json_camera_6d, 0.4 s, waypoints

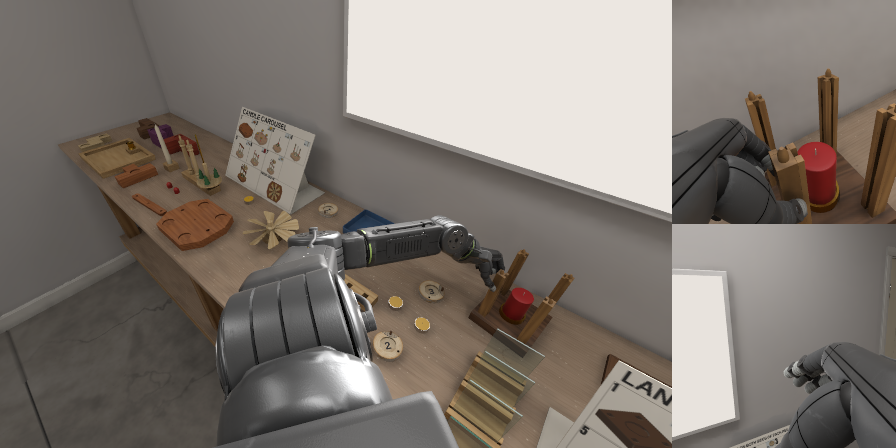R 494 102 -160, 20 -1 98, 94 -27 -19, 81, tips 13 -10 103, 18 89 104, 3 89 105, -11 90 102, -24 88 86. L 376 141 735, 35 91 24, -79 42 -44, 7, tips 13 -26 104, 13 -54 105, 5 -38 53, -9 -36 47, -18 -36 43. Base. Head 77 40. Camera 722, 0 -77 -64
{"right": {"position": [0.494, 0.102, -0.160], "rotation": [-0.271, -0.962, 0.042, 0.942, -0.274, -0.192], "gripper": 0.081, "thumb": [0.013, -0.010, 0.103], "index": [0.018, 0.089, 0.104], "middle": [0.003, 0.089, 0.105], "ring": [-0.011, 0.090, 0.102], "little": [-0.024, 0.088, 0.086]}, "left": {"position": [0.376, 0.141, 0.735], "rotation": [0.502, 0.031, -0.864, -0.792, 0.420, -0.444], "gripper": 0.007, "thumb": [0.013, -0.026, 0.104], "index": [0.013, -0.054, 0.105], "middle": [0.005, -0.038, 0.053], "ring": [-0.009, -0.036, 0.047], "little": [-0.018, -0.036, 0.043]}, "base": [0.000, 0.000, 0.000], "head": [1.335, 0.696]}

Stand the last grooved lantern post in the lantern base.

{"right": {"position": [0.494, 0.102, -0.160], "rotation": [-0.272, -0.961, 0.044, 0.942, -0.275, -0.192], "gripper": 0.081, "thumb": [0.013, -0.010, 0.103], "index": [0.018, 0.089, 0.104], "middle": [0.003, 0.089, 0.105], "ring": [-0.011, 0.090, 0.102], "little": [-0.024, 0.088, 0.086]}, "left": {"position": [0.376, 0.141, 0.736], "rotation": [0.502, 0.032, -0.864, -0.792, 0.420, -0.444], "gripper": 0.011, "thumb": [0.013, -0.023, 0.104], "index": [0.013, -0.056, 0.105], "middle": [0.005, -0.038, 0.053], "ring": [-0.009, -0.037, 0.047], "little": [-0.018, -0.036, 0.043]}, "base": [0.000, 0.000, 0.000], "head": [1.334, 0.696]}
